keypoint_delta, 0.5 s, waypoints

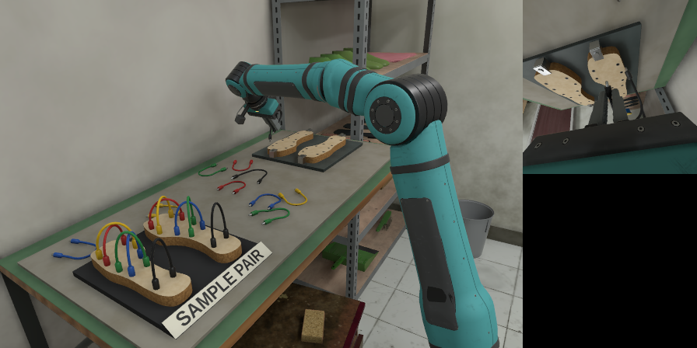R 22 369 1262, 40 80 46, -76 0 65, 10. Camera 490, -2 39 92, 100 6 0

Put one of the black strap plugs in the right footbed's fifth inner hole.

R584522610523476512541476502
